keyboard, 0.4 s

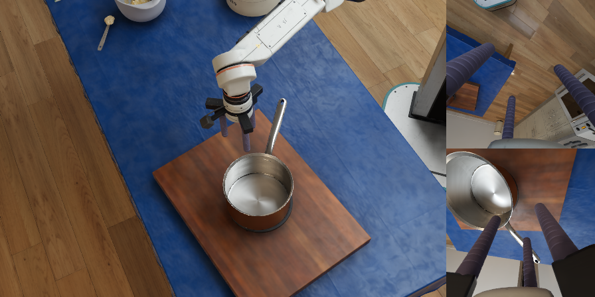R -20 1208 728, 4 99 -10, -98 6 21, 70. L 771 1069 619, 0 100 -1, 94 0 -33, 116. Camera 1431, -5 87 50, 100 5 0

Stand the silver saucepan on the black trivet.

R> a7 r32 w22
